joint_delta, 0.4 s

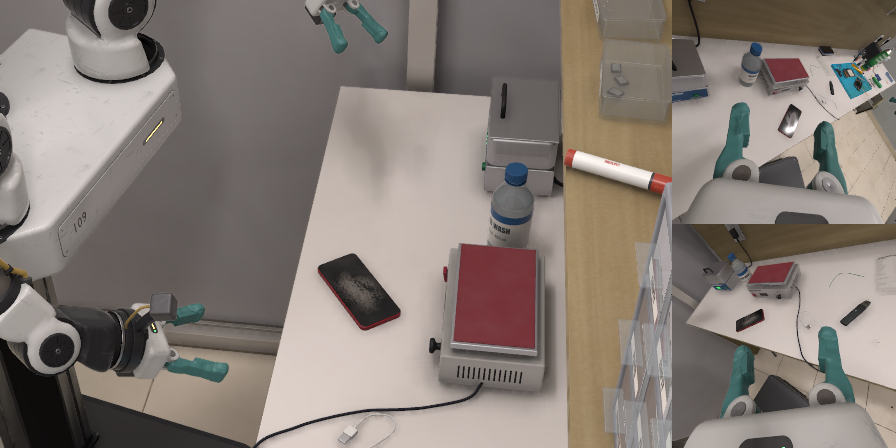R joints 85 41 45 139 67 37 30, 378 -219 243, 60 65 -48, 68 -72 -14, 72. L joints 59 22 -1 129 -107 -66 -132, 360 359 299, 73 -48 -49, -41 -88 25, 72. Torso joints 767. Camera 834 -972 1198, -27 69 -67, 94 35 -1

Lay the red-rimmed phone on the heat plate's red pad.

L443552541535576604396500
